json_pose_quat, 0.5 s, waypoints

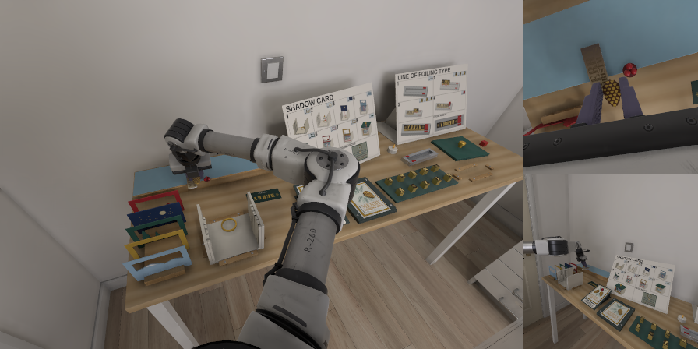R 855 -44 103, 38 -4 -92, -11 -99 0, 25. Camera 247 -31 627, 69 -28 -67, -37 -93 0
{"arm": {"position": [0.855, -0.044, 0.103], "rotation": [0.012, 0.979, -0.056, 0.194], "gripper": 0.025}}

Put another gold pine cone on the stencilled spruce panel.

{"arm": {"position": [0.778, -0.219, 0.119], "rotation": [0.026, 0.974, -0.125, 0.187], "gripper": 0.019}}
